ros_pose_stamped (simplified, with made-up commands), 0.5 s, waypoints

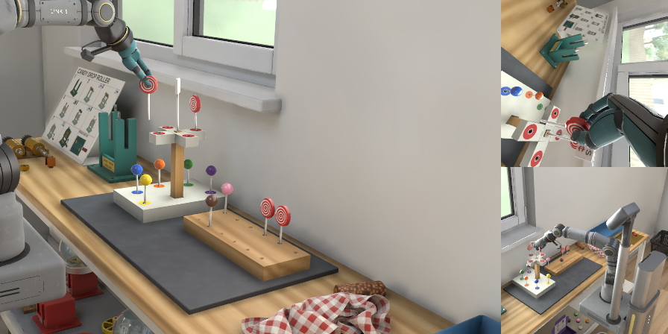R 489 205 336, 47 -37 -80, 55 83 -6, 8, tips 12 27 105, 18 47 105, 4 47 105. Base. Camera -175 -1154 546, 56 78 -26, 82 -57 5
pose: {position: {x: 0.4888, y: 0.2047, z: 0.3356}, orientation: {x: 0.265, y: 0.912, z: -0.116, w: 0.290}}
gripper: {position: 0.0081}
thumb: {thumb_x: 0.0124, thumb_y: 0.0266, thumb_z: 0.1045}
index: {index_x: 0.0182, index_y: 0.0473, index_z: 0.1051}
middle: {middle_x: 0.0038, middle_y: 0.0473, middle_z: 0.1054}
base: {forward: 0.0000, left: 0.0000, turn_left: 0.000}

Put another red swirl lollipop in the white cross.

pose: {position: {x: 0.5519, y: 0.2308, z: 0.3168}, orientation: {x: 0.233, y: 0.921, z: -0.096, w: 0.297}}
gripper: {position: 0.0000}
thumb: {thumb_x: 0.0127, thumb_y: 0.0304, thumb_z: 0.1038}
index: {index_x: 0.0180, index_y: 0.0450, index_z: 0.1044}
middle: {middle_x: 0.0039, middle_y: 0.0459, middle_z: 0.1048}
base: {forward: 0.0001, left: 0.0000, turn_left: 0.000}
